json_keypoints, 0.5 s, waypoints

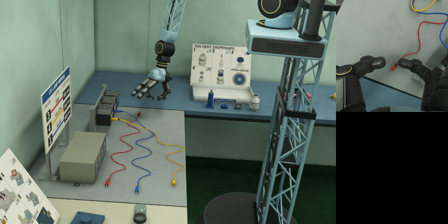R 602 -116 124, 10 25 -96, 72 65 24, 25, tips 0 -25 158, 30 125 157, 0 23 160, -30 125 157. Camera 289 1747 898, 12 -91 -41, -99 -15 6
{"arm": {"points": [590.2, -145.8, 239.7, 585.3, -130.4, 118.6, 618.1, -100.9, 129.6], "thumb": [0.0, -25.5, 157.6], "index": [30.3, 124.6, 156.8], "middle": [0.0, 23.3, 160.0], "ring": [-30.3, 124.6, 156.7]}}

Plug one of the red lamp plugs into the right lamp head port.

{"arm": {"points": [676.6, -139.7, 159.5, 660.0, -164.8, 41.1, 703.6, -152.6, 41.1], "thumb": [0.0, -25.4, 157.8], "index": [30.3, 124.7, 156.7], "middle": [0.0, 23.4, 159.9], "ring": [-30.3, 124.0, 157.5]}}
